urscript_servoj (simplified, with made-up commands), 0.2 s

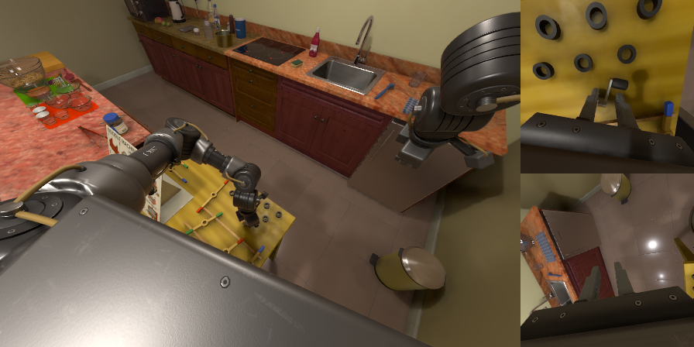R joints 128 16 -123 117 -75 0 117, 547 -222 420, 41 -29 -86, -81 32 -49, 26. L joints 66 25 -112 109 -65 -31 -50, 357 175 31, 0 -1 -100, -66 -76 1, 30. Torso joints 937. Base. Head 22 54. Camera 118 27 763, 55 22 -81, 37 -93 0
right: servoj([2.2337, 0.2792, -2.1484, 2.0424, -1.3074, -0.0012, 2.0362])
right: rq_move(195)
left: servoj([1.1435, 0.4405, -1.9536, 1.9017, -1.1349, -0.5401, -0.8724])
left: rq_move(186)
set_torso([0.937])
set_base([0.000, 0.000, 0.0000])
set_head([0.3840, 0.9419])

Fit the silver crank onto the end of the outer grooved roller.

right: servoj([2.2311, 0.2804, -2.1500, 2.0425, -1.3061, -0.0045, 2.0359])
left: servoj([1.1817, 0.4069, -1.9859, 1.9236, -1.1575, -0.5263, -0.9233])
set_torso([0.938])
set_base([0.000, 0.000, -0.0001])
set_head([0.3830, 0.9422])
